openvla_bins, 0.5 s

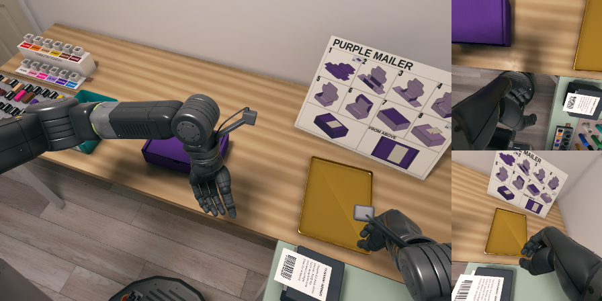R 279 177 566, -20 50 84, 64 -58 49, 7, tips 16 36 124, 21 58 125, 4 59 125, -12 59 122, -27 61 109. L 6 126 610, 35 94 6, 22 -2 -97, 36, tips 15 -21 125, 21 -72 125, 4 -73 125, -12 -73 122, -28 -75 109. Base. Camera 754, 2 -56 -83

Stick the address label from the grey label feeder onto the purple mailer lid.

128 128 128 128 128 128 0 129 137 126 128 122 126 128 124 127 128 128 128 128 128 128 164 169 120 77 128 92 97 128 128 128 128 128 128 128 128 128 128 128 128 128 128 128 128 128 128
